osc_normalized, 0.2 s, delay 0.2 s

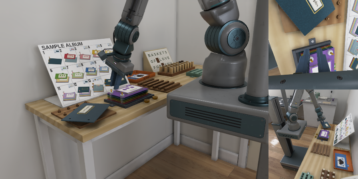R 425 189 105, 40 -5 -92, 91 -9 40, 15. Base. Camera -169 797 338, 60 -74 -29, -78 -62 -4

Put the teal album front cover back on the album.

[-0.016, 0.086, 0.012, -0.004, -0.141, 0.008, 0.73, 0.000, 0.000, 0.000]
